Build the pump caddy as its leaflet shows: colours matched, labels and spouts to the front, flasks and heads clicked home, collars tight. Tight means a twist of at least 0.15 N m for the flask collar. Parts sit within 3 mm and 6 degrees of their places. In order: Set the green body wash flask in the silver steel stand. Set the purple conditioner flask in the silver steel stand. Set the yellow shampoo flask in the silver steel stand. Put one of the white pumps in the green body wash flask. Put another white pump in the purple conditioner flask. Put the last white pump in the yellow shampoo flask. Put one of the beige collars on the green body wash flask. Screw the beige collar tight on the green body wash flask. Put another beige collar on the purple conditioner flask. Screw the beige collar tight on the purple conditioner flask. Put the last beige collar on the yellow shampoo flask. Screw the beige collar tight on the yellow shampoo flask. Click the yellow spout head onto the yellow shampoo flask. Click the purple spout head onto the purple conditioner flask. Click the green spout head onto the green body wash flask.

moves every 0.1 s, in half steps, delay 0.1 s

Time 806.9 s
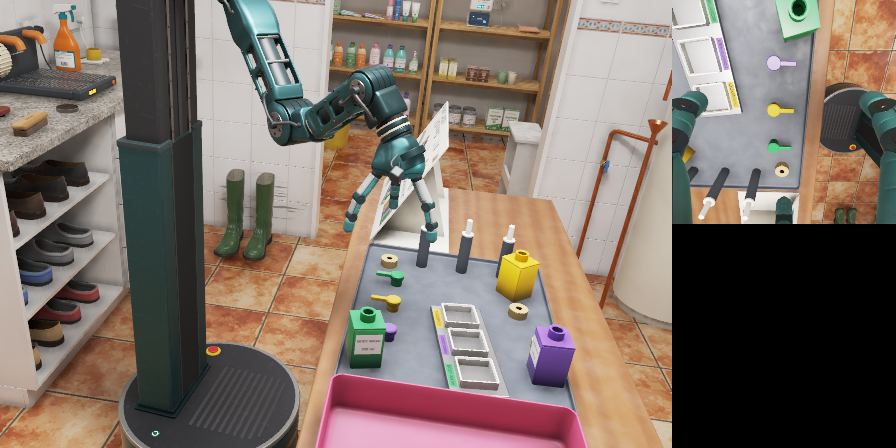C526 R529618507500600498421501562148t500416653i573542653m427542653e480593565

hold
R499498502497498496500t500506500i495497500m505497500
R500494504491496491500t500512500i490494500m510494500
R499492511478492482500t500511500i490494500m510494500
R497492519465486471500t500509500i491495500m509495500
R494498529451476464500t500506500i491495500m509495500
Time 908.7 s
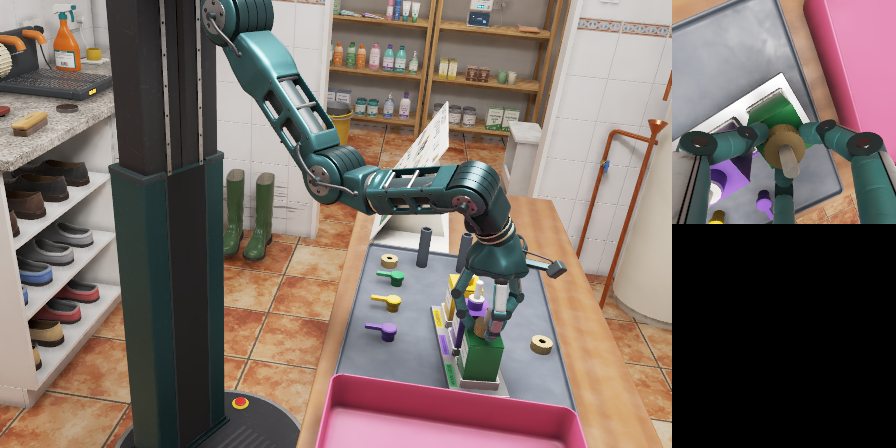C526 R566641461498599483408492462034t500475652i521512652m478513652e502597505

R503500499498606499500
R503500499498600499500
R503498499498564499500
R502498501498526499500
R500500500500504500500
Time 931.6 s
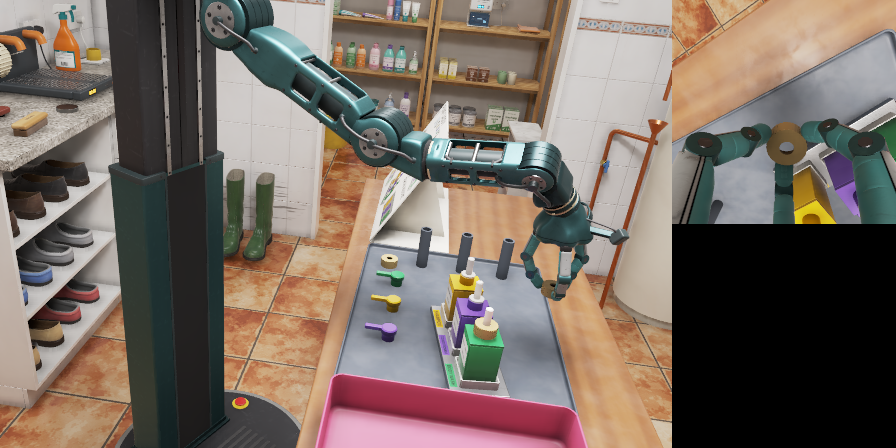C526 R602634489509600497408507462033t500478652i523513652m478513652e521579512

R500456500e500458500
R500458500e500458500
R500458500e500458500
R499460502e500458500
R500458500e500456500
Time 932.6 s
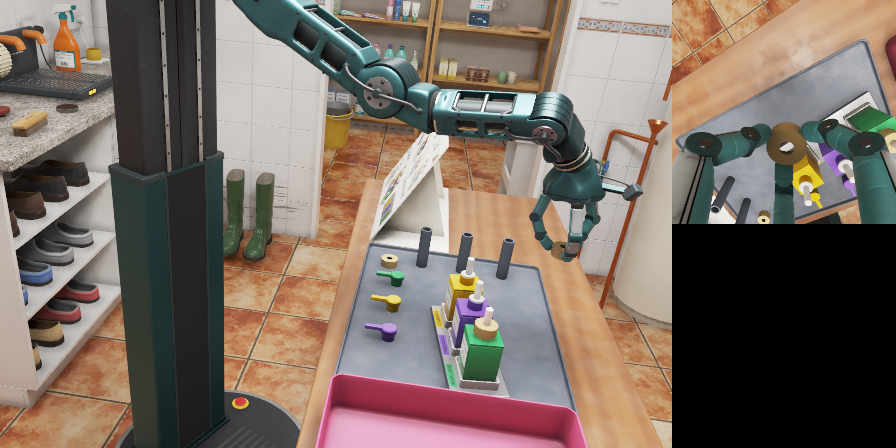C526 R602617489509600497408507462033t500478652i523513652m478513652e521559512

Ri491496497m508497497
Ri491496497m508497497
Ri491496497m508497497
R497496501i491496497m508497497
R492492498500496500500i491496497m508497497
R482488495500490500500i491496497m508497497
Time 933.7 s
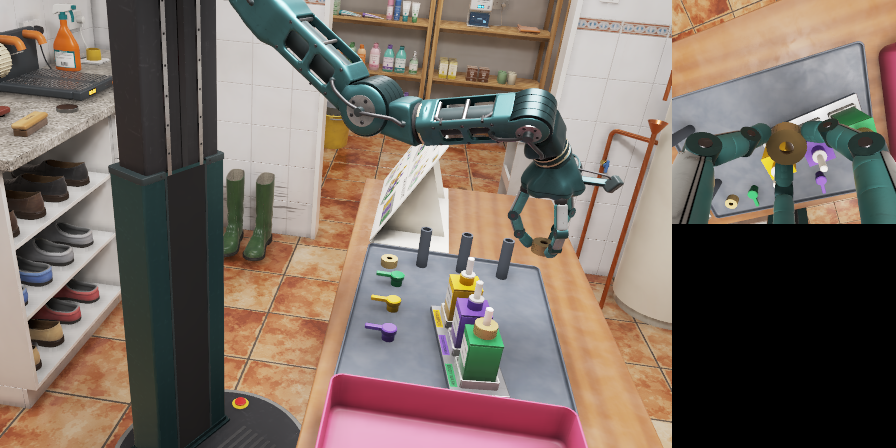C526 R590614486509600499420507440033t500477653i523513652m478512652e514568509

R401532479502440501500i487494495m511495496
R420540484502452501500i487494495m511495496
R445540490501466503500i487494495m511495496
R470534494501480503500i488494495m510496496
R487524498t500506497i491496496m508497497
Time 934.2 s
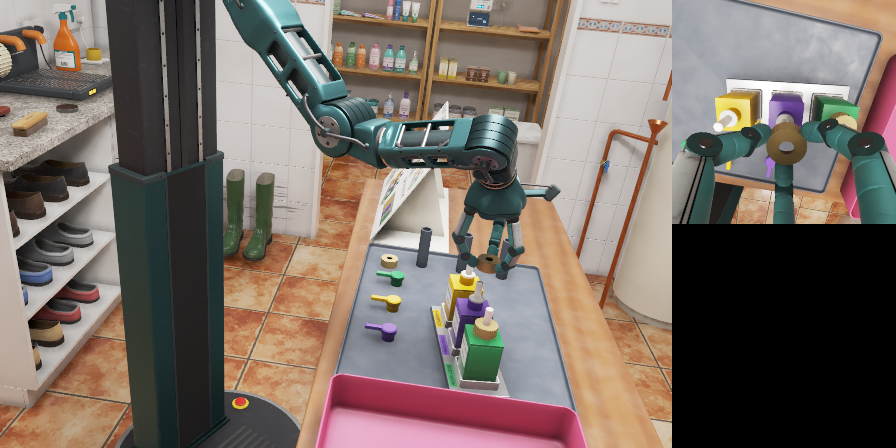C526 R567622482508600504455507411033t500478653i523513652m479512652e504576505

R498512499i491496496m508497497
R500504500i491496497m508497498
Ri491496497m508498497
Ri491496497m508497497
R499502502t500506498i490496497m508497497
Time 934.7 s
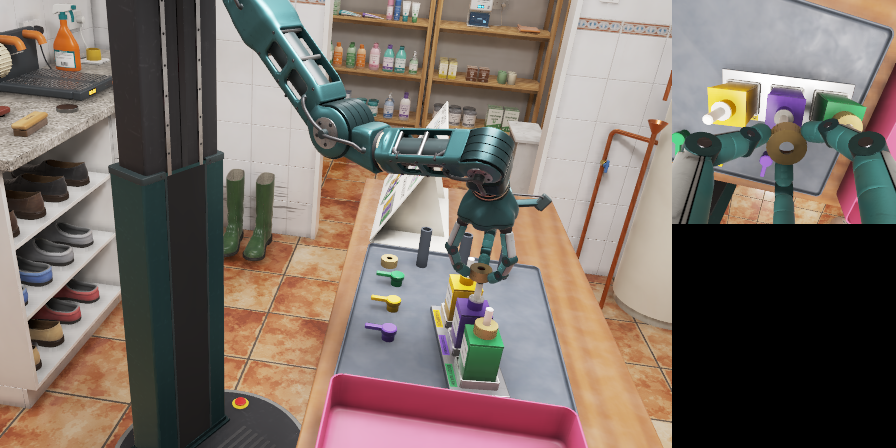C526 R566626482508600504458507409033t500477652i523514652m478513652e503576505

R503508504i490496497m508497497
R505514507498494499500i490496497m508497497
R506516505498480499500i491496497m508498497
R503518504498472499500i491496496m508498497
R500518500500476500500i491496496m508498497
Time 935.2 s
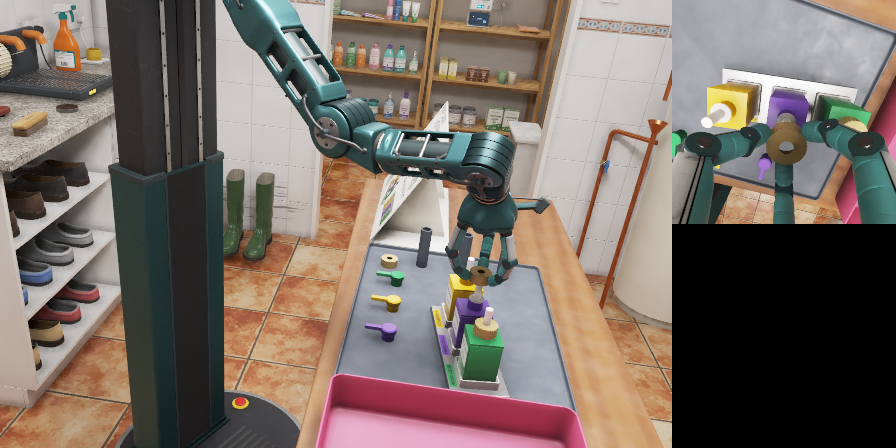C526 R566628483508600504464506407033t500477652i523513653m478512652e504575505

R497518501500486500500i491496496m508498497
R500516500500494500500i491496497m508497497
R500518500i491496497m508497497
R500522500i491496497m508497497
R500526500i491496497m508497497
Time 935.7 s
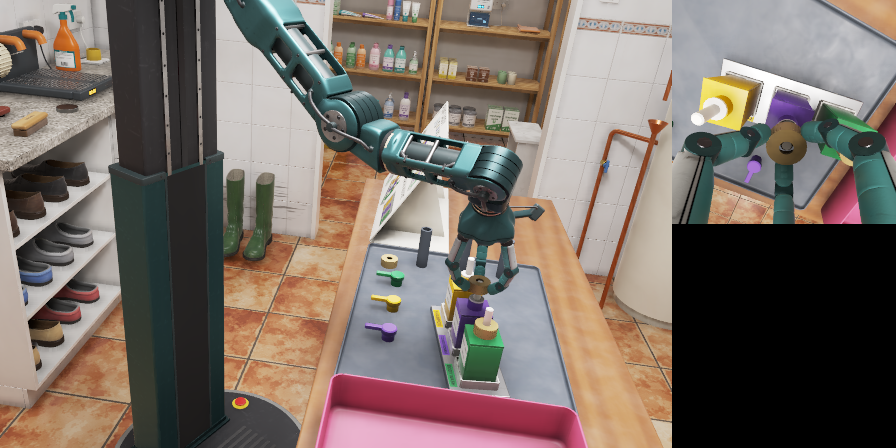C526 R566634483507600505476506403033t500477652i523513652m478512652e506572504

R500524500i491496497m508497497
R501520498i491496497m508497497
R500514500i491496497m508498497
R500510500500508500500i491495497m508498497
R500504500500532500500m508497497
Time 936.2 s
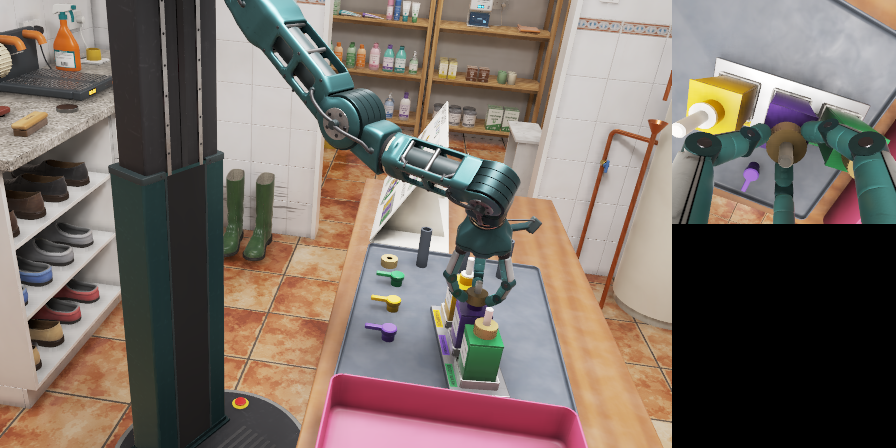C526 R566639483507600505475506403033t500477652i523513652m478512652e507571503

R500502500500560500500m508498497
R502502501500582500500m508497497
R501500503501594498500t500507498i490495497m509497497
R501500503499600497500t500508497i489495496m511496496
R502502501500600500500t500509496i488494495m512496495
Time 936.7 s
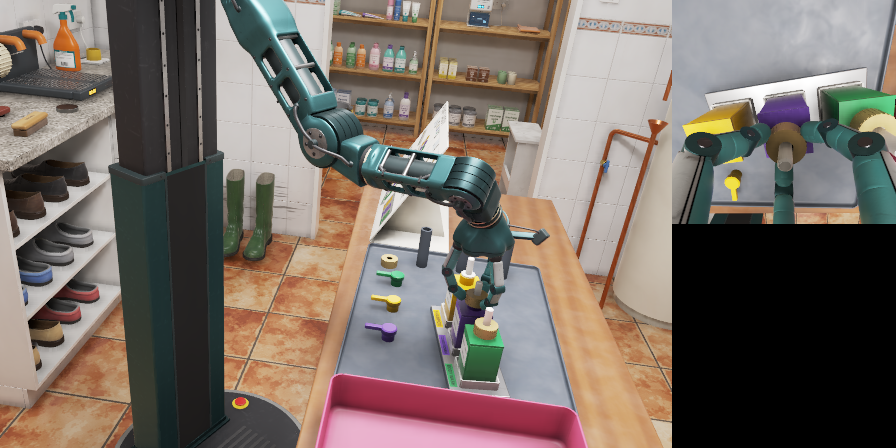C526 R567639483508600501429506430033t500477653i523513652m478512652e497584511

R502502501500600500500i488494495m511496496
R502502501500600500500t500509497i488494495m511496496
R502500501498600499500i488494495m511496496
R503500499498588499500m511496495
R502500501499554497500m511496495
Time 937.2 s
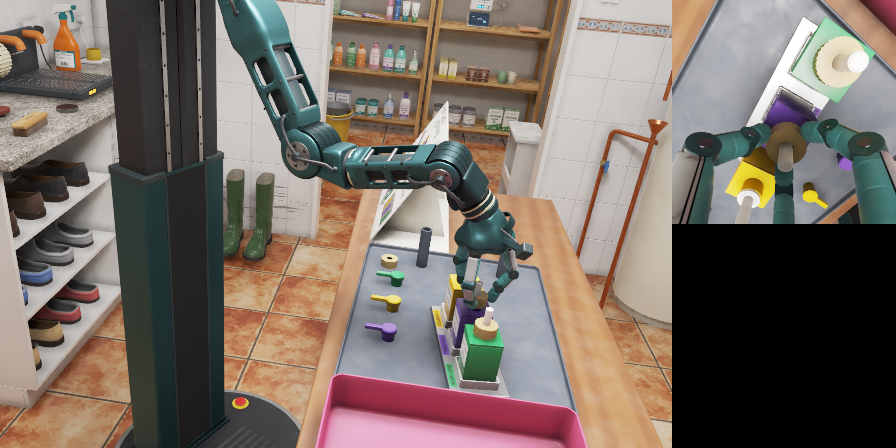C526 R567639482506600494401506512033t500477653i523513652m479512652e491593522

R502500501m512496495
Rt500506497i490495496m509497497
Rt500506498i491495497m508498498
Rt500504499i494497498m505499499
R500500500499498502500t500501500i498499500m502499500
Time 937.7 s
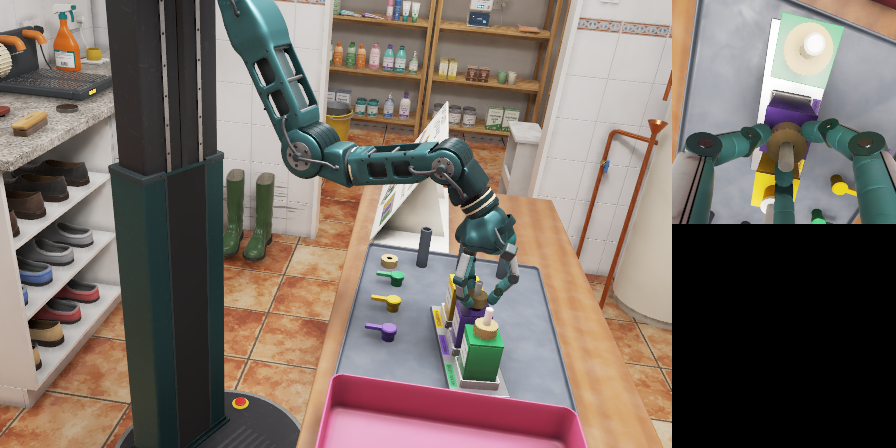C526 R567639482505600492406508535033t500477653i523514652m478513652e491593524

R500500500499494502500t500499500i501500500m500500499
R500502500500492500500t500499500i501501500m499500500
R500502500503482504500t500498499i501501499m499501499
R500500500505452512500t500497500i502501500m498501500
R501498498505422521500t500492500i504502500m495503500
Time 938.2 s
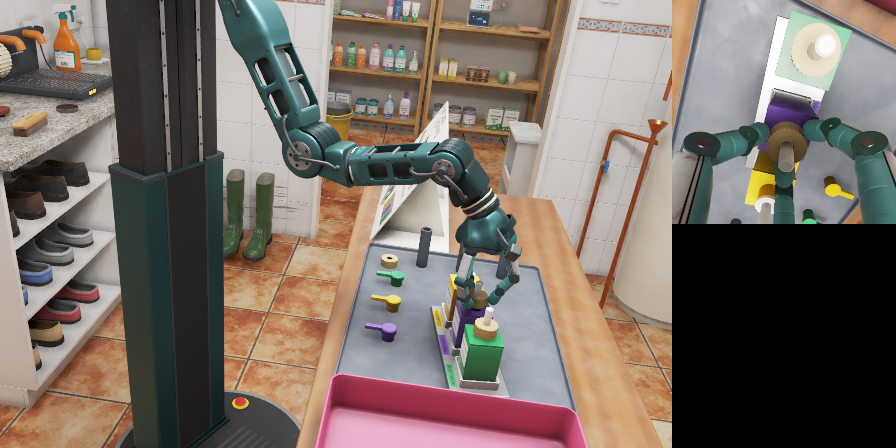C526 R567640483503600493403505524038t500475653i525515653m477513652e491593524

R502500496505406530500t500494500
R504498497502400532500i501501500m498501501
R502496501497398523500i499499500
R499498502496396512500
R496500503500398504500
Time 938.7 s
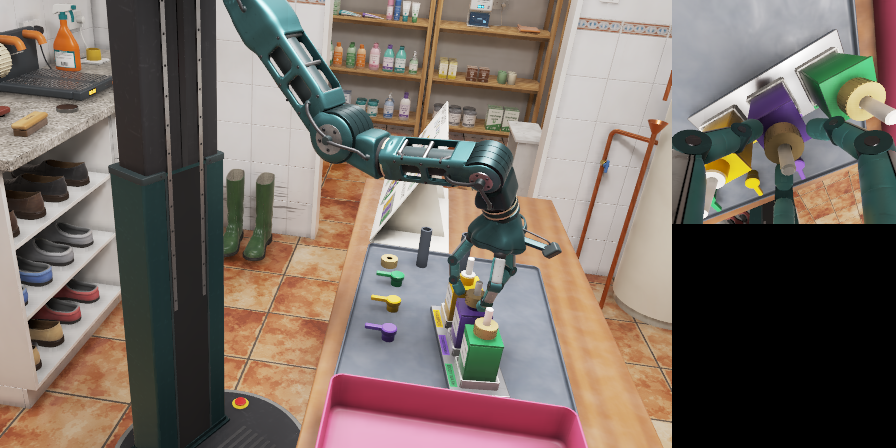C526 R567639482487599489419483443047t500469653i528516653m473515653e503581514

R497498501502398501500
R497498501500398500500m499500500
R498500499500398500500
R500502500500398500500
R500500500500398500500
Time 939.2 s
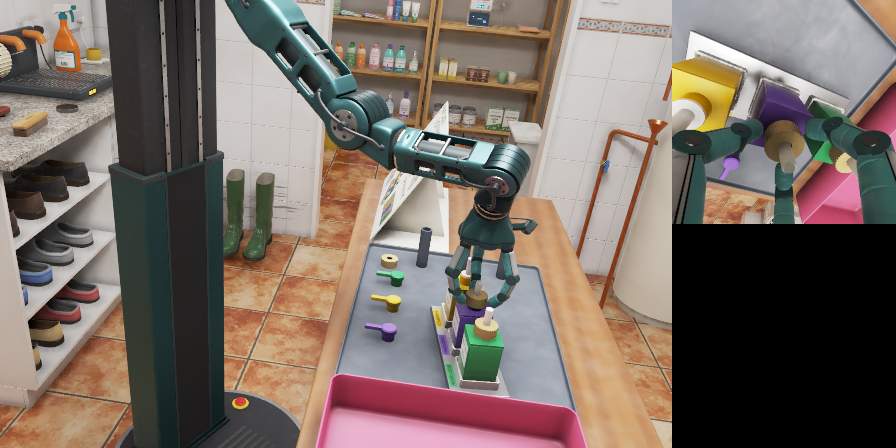C526 R566639482500598482496482402046t500469653i527516653m473516653e509573510

R498498499499398502500
R497498501499410502500
R499498502500446500500
R500500500
hold
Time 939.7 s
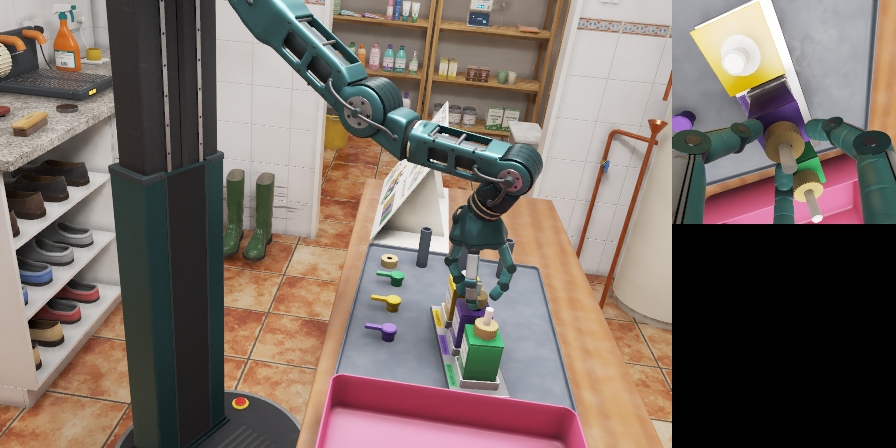C526 R567639482511598486560482422046t500469653i527516653m473516653e514567509

hold
R500500500500508500500t500504500i496498500m504498500
R502500501500520500500t500510500i491495500m509495500
R502500501500546500500t500512500i489494500m511494500
R502500501500572500500t500504499i495497498m505497498
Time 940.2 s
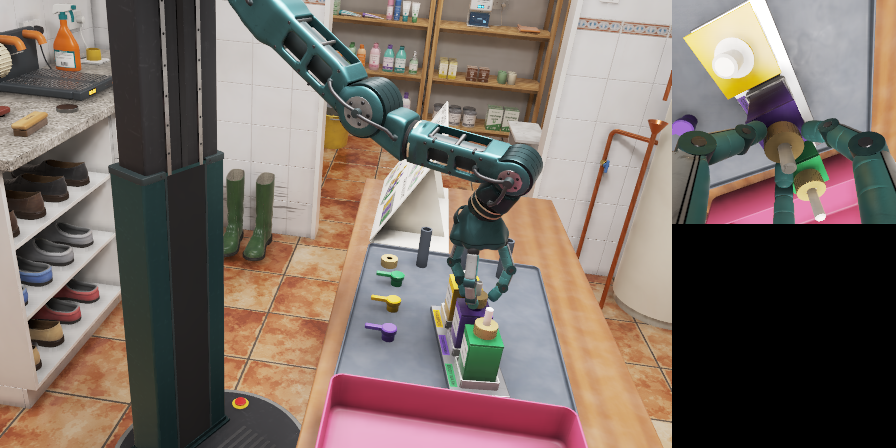C526 R567639482510598485552482417036t500474653i522513653m477513653e514567509

R503500499500590500500t500505496i493496495m508495495
R503502499501598498500t500508495i490494493m511494493
R503500499501602498500i490494495m510494495
R503500499501602498500
R503498499500602500500
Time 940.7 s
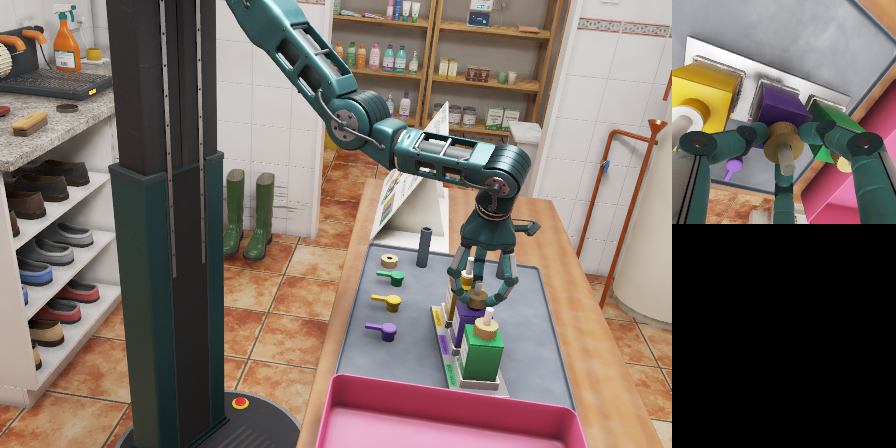C526 R567639482495598483474482405034t500475652i521512652m478513652e510573510

R501498498500602500500
R501500498500602500500
R501500498499602497500
R501498498498602499500
R501498498498602499500
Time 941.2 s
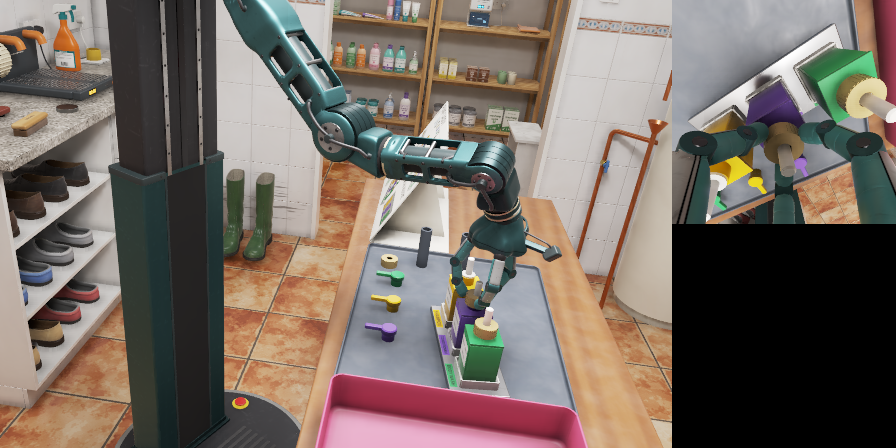C526 R567640482483598495406483471034t500475652i521512652m478513652e504581514

R501500498500600500500
R501500498500594500500
R500498500498562499500
hold
R500498500500504500500
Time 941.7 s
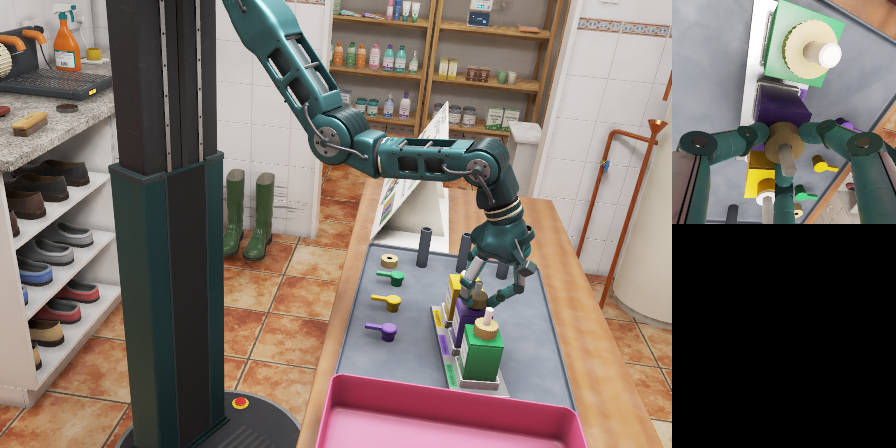C526 R567640482484599505407483533034t500475652i521512652m478513652e503583517

hold
hold
hold
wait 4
R500498500500498500500t500504499i495497498m505497498
R500498500500496500500t500501500i499500500m501500500
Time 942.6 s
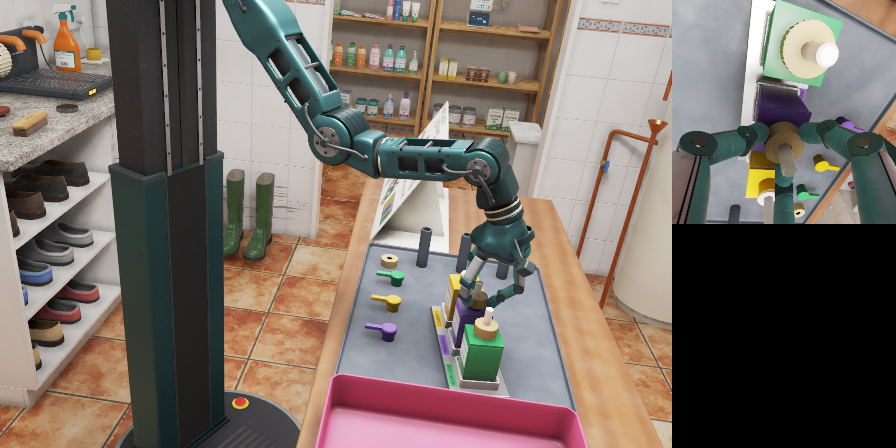C526 R567640482484599505407483532034t500475652i522512652m478513652e502583517

R499498502500494500500t500499500i501500500m499500500
R501498503500486500500t500498500i501501500m499501500
R499500502500456500500t500498500i502501500m498501500
R499500502500426500500t500497500m497501500
R499500502500408500500i502501500
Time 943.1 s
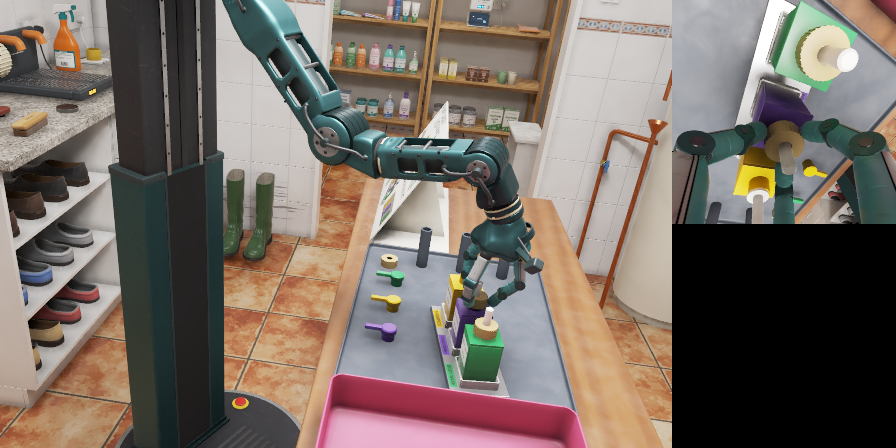C526 R567639482483599501402483511039t500472652i524514652m476514652e502583517

R499500502500402500500t500498500i502501500m498501500
R499500502500398500500i502501500
R500500500500398500500t500499500i502501500m499501500
R499500502500398500500t500499500
R499500502500398500500
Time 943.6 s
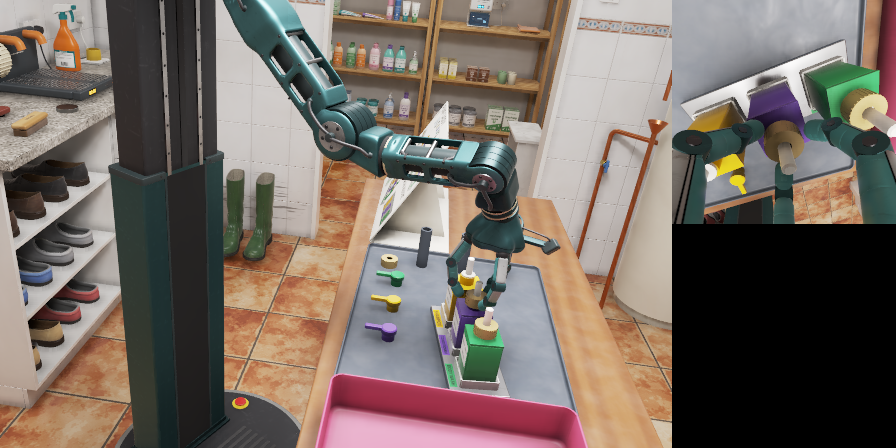C526 R567639482488598487430482431045t500470652i526515652m474515653e505580513

R499500502499398502500
R498498499499400502500
R498498499502400501500
R498500499502398501500
R498500499499398502500
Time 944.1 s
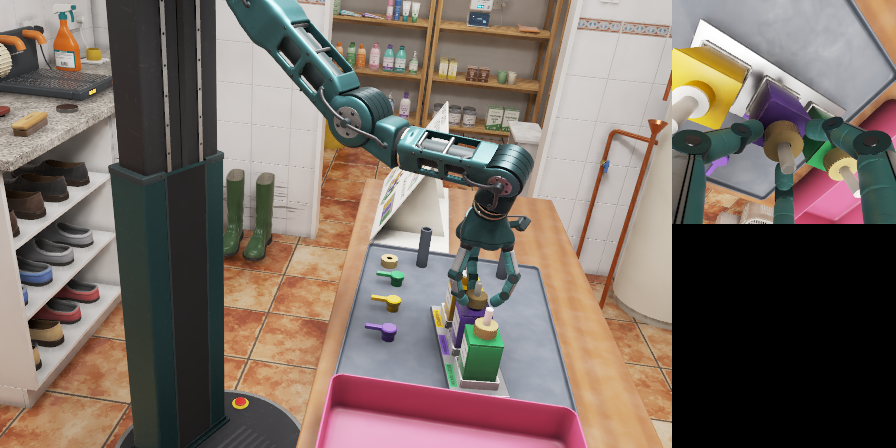C526 R567639482503598483511482402046t500469652i527516653m473515653e511572510

R497500501499406502500
R499498502500440500500
R499498502500476500500
hold
R500500500
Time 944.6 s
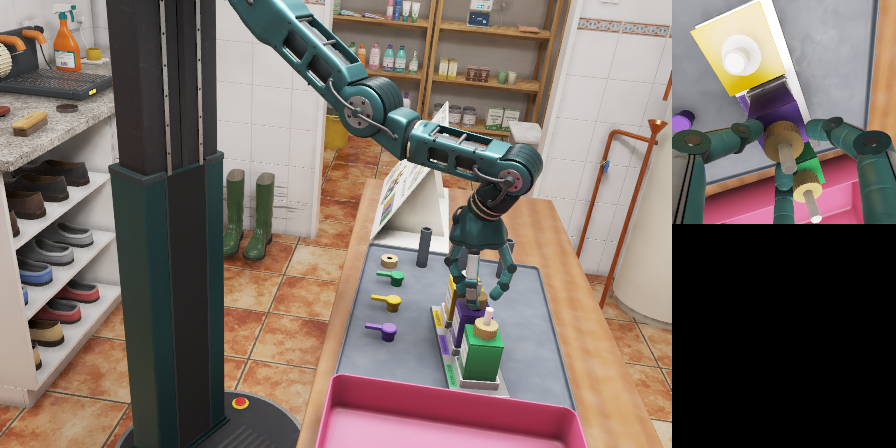C526 R566639482511598486560482422046t500469652i527516653m473515653e514567509

hold
hold
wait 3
R500502500
hold
hold
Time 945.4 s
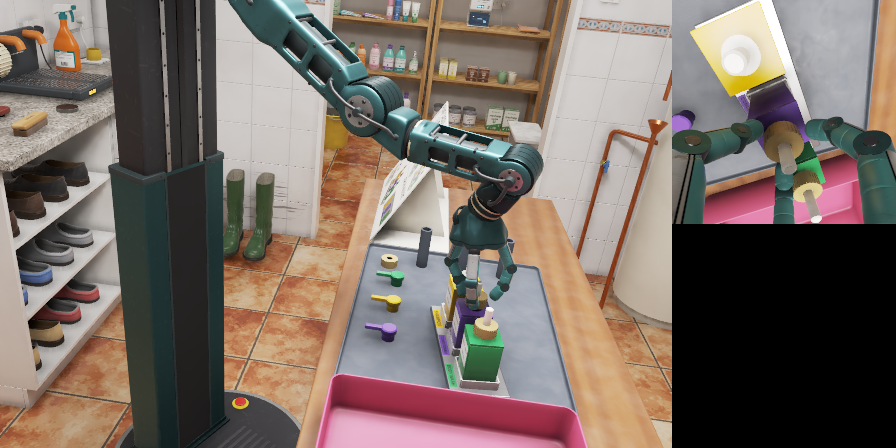C526 R567640482511598486560482422046t500469652i527516653m473515653e515567509

hold
R500500500500506500500t500505500i495497500m505497500
R500500500500520500500t500511500i490494500m510494500
R502500501500546500500t500512500i490494500m510494500
R503500499500572500500t500502499i497498498m503498498
R503500499501590498500t500504497i494496496m508496495
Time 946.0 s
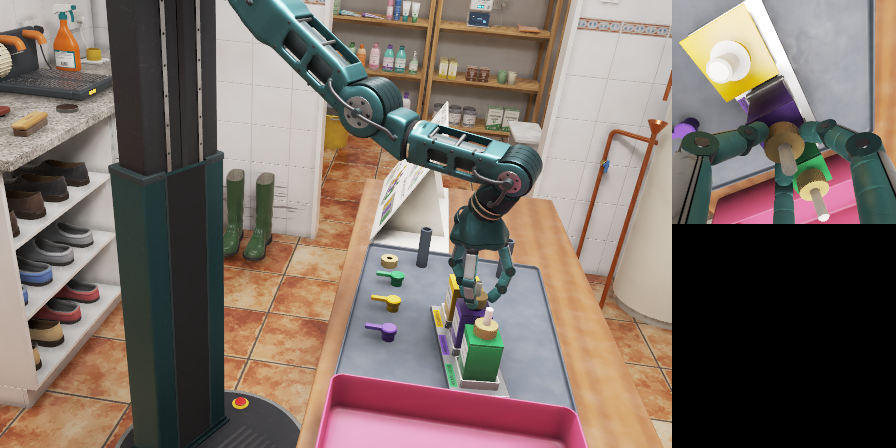C526 R567639483508598484547482414034t500475653i522513654m477513654e514568509

R503502499501598498500t500507495i490494494m511493493
R503500499501602498500i491495495
R503500499500602500500i491495496m510494496
R503500499500602500500
R503498499501602498500
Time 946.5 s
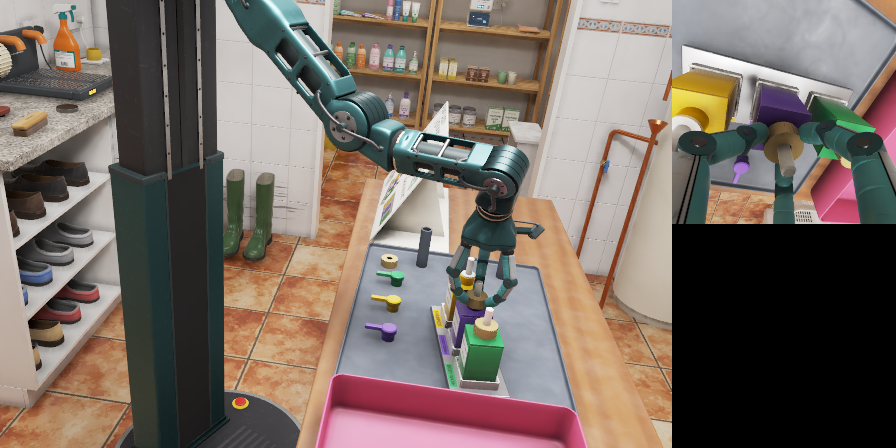C526 R567640482494598483465482408034t500475652i521512652m478513652e509575511

R501500498499602497500t500507498
R501500498498602499500
R501498498500602500500
R501500498500602500500
R501500498500600500500
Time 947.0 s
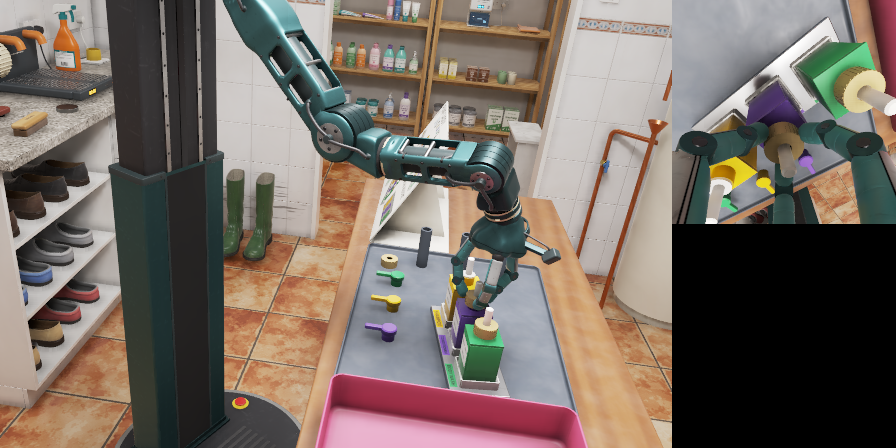C526 R567640482483598495406482471034t500475652i521512652m478513652e504581514

R501500498498594499500
R500498500498562499500
hold
R502500501500504500500t500505498i493496497m508494496
Rt500504498i495497498m506496497
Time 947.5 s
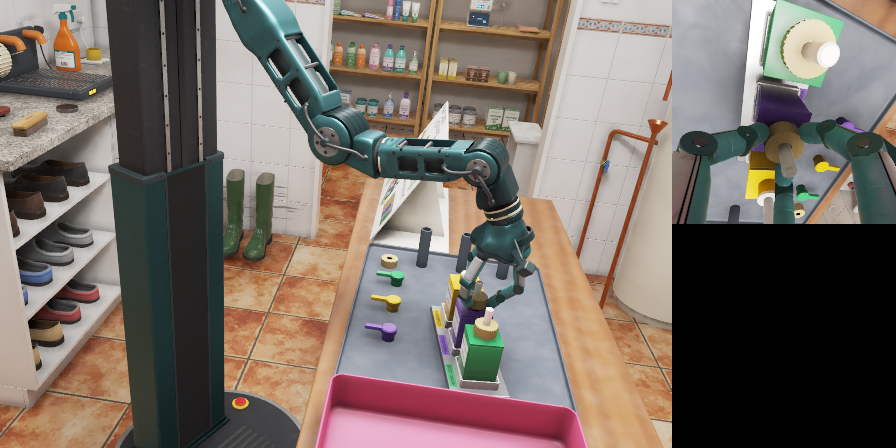C526 R567640482484599505407483533034t500475652i521512652m478513652e502583517

R500498500m506496497
Ri493496497m507495496
Rt500503499i496497498m505497498
R500500500500498500500t500501500i499499500m502499500
R500498500500496500500t500499500i501500500m499500500
R500498500500492500500t500499500i501501500m499501500
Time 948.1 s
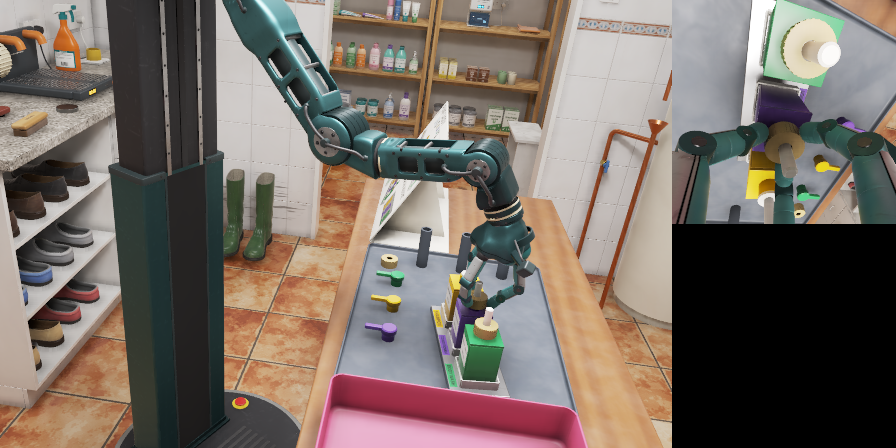C526 R567640482484599505407483532035t500474652i522513652m478513652e502583517

R500500500500486500500t500498500i502501500m498501500
R499500502500458500500t500498500i502501500m498501500
R499500502499426502500t500498500i502501500m498501500
R501500503499406502500t500498500i502501500m498501500
R499500502502400501500t500498500i502501500m498501500
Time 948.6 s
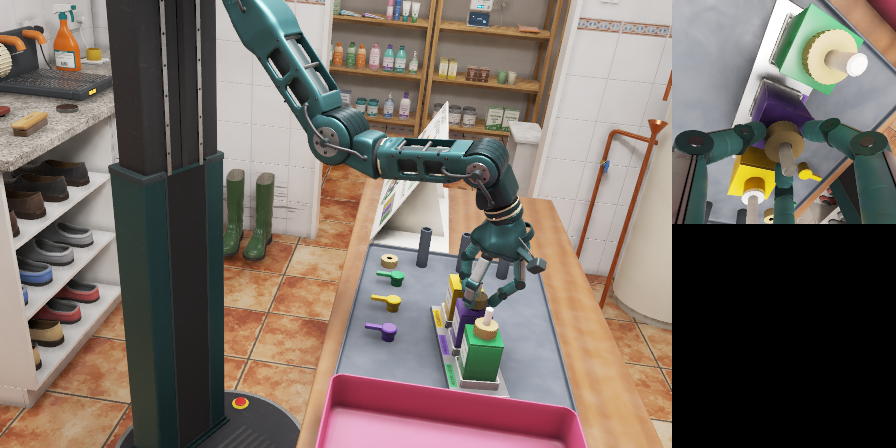C526 R567640482483599500402483504041t500472652i525514652m475514652e503583516

R499500502502400501500
R499500502500398500500t500498500
R499500502500398500500
R497500501500398500500
R498500499502398501500
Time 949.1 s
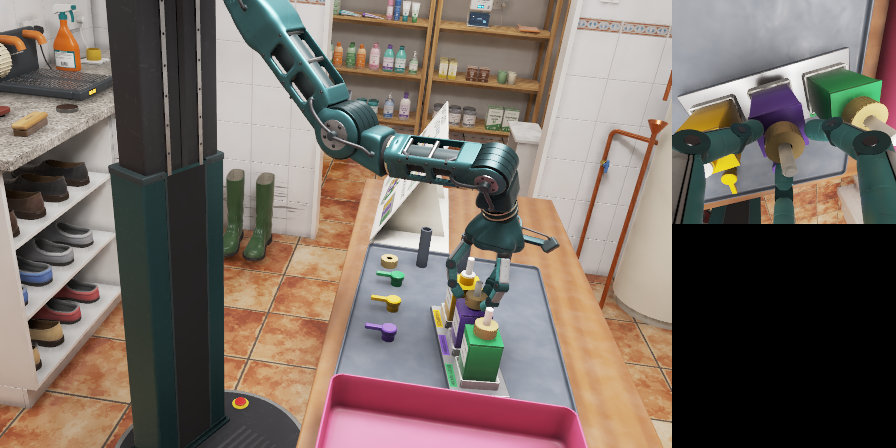C526 R567640482490598485443482420046t500469652i527515652m473515652e507577512

R497500501502400501500
R500498500500400500500
R499500502500398500500
R498500499499398502500
R498500499499406502500
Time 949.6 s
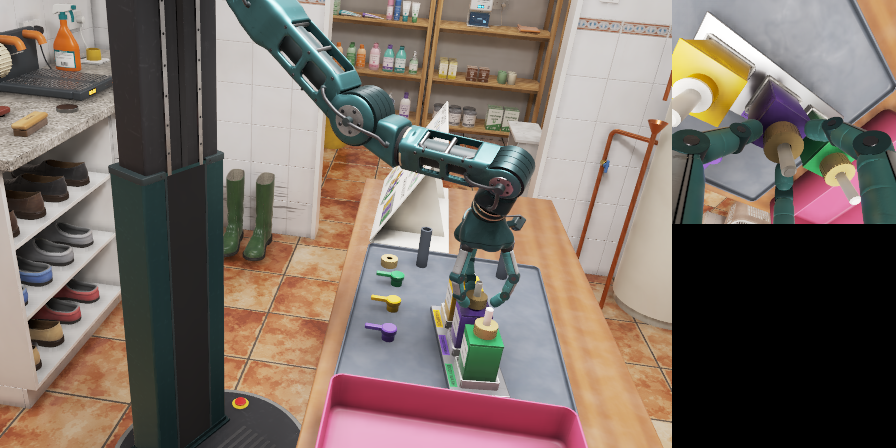C526 R567640482504598482520482404046t500469652i527515652m473515652e512570509

R499498502502440501500
R499498502502476501500
hold
hold
R502500501500508500500t500502501i498499500m502499500
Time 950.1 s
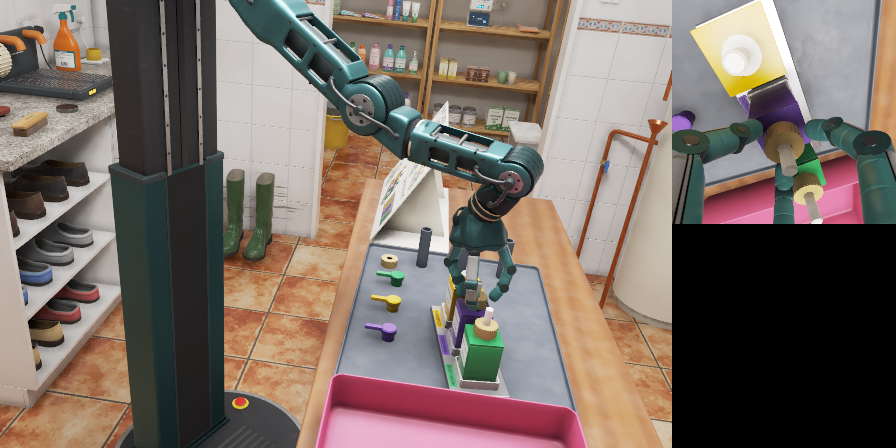C526 R566640482511598486560483422046t500469652i527515652m473515652e515566509

R502500501500520500500t500507501i493496500m507496500
R503500499500546500500t500511500i490494500m510494500
R501500498498572499500t500502499i498499499m502499499
R502500501498590499500t500503498i496498498m505497497
R503502499501598498500t500507496i492496495m509495494
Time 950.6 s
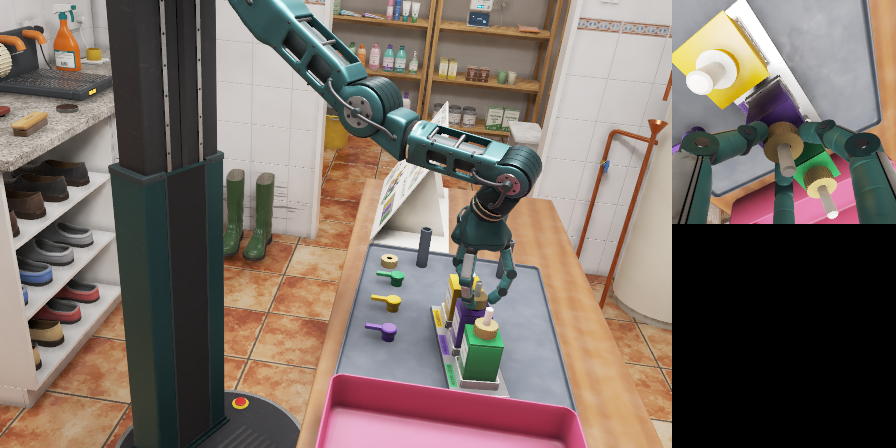C526 R567640482506598483534482408035t500474653i522512653m477513653e514568509

R503502499501602498500t500508497i490494496m511494496
R503500499501602498500i491495496m510494496
R503498499500602500500
R501500498500602500500
R501500498500602500500
